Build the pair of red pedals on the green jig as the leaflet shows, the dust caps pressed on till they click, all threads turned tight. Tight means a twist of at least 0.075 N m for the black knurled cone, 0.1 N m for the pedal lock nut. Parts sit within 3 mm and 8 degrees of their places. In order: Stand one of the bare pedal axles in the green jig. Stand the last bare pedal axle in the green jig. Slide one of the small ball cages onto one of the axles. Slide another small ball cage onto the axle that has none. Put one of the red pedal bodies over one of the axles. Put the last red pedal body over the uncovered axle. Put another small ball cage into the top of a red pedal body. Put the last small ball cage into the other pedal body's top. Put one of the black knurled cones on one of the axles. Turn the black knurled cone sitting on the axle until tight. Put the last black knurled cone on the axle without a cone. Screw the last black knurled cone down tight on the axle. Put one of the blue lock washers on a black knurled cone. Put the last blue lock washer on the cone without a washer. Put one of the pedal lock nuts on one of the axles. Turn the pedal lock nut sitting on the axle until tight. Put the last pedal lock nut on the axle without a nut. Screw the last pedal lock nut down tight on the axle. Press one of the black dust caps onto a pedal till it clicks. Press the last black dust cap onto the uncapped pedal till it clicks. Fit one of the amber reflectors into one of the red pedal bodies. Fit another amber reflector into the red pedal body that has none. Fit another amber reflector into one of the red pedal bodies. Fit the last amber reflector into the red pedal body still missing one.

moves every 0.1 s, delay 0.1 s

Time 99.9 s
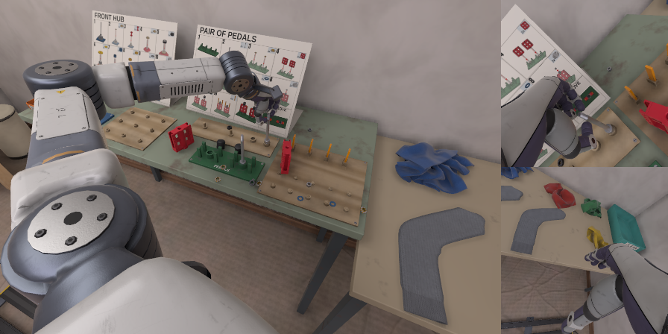C546 R642569208500600500574500567096t515488623i521606624m504606625r487607622l472604602e590543120 L512608402505600506437508422007t517469607i518438608m506456574r490460566l479461559e420554344 E547546

Lt500498500
Li501506500
Lt500497499i500506499
Lt500497499i500506499
Lt500496500
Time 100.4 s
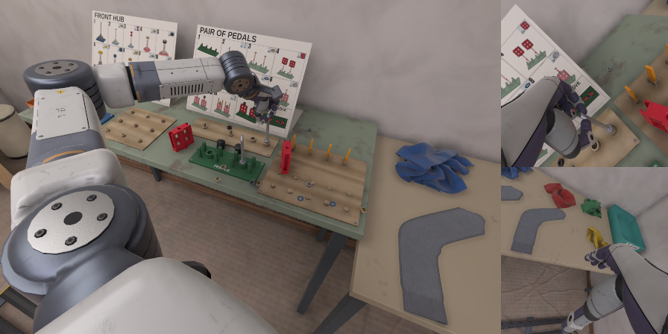C546 R642569208500600500574500567096t515488623i521606624m504606625r487607622l472604602e590543120 L512608403505600506437508422000t517466607i519446608m506457574r490460566l479461559e420554344 E547546

Lt500500499i500502499
Lt501498498i501503498m500500497r500500497l501499498
hold
Lt501496498i501504498m500500497r500500497l501500497
Lm500500497r500500497l500500498
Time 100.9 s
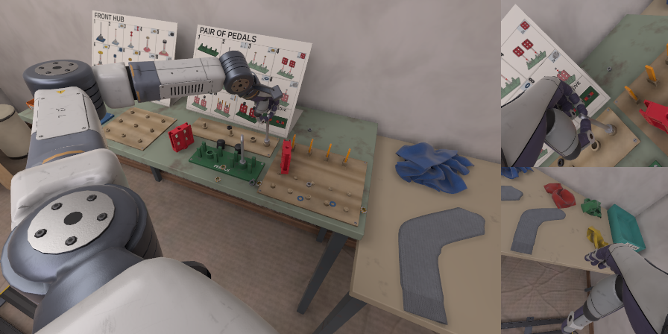C546 R642569208500600500574500567096t515488623i521606624m504606625r487607622l472604602e590543120 L512608403505600506437508422000t518466606i519447608m506456571r490460563l479461557e420554344 E547546

Lt500497499m500500497l500500498
L500499500m500500497r500499497l500499498
L500493500
L498487500
L489483497
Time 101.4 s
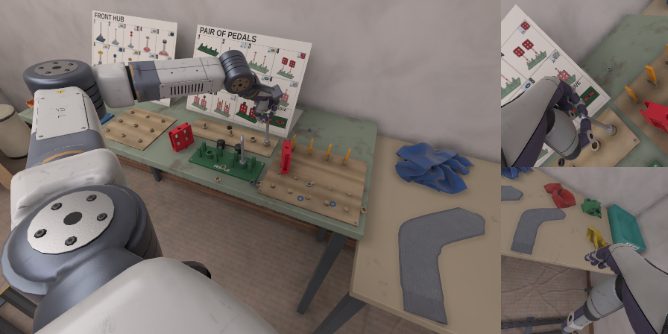C546 R642569208500600500574500567096t515488623i521606624m504606625r487607622l472604602e589543119 L512606402506600506437508422000t517466607i519447608m506456567r490459560l479460554e420554344 E547546

L478480493
L466475489
L458473486
L456472486499500500500e468501472
Re500501499 L456472486e471504472
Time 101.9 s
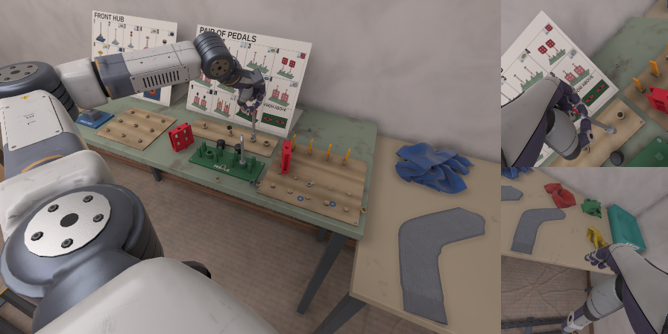C546 R642569208500600500574500567096t515488623i521606624m504606625r487607622l472604602e590544120 L497594398506600507438509422000t517466607i519447608m506456567r490459560l479460554e405552333 E547546

L455475486498500501500e473507470
L456483486
L460507487
L466528490
L474536493
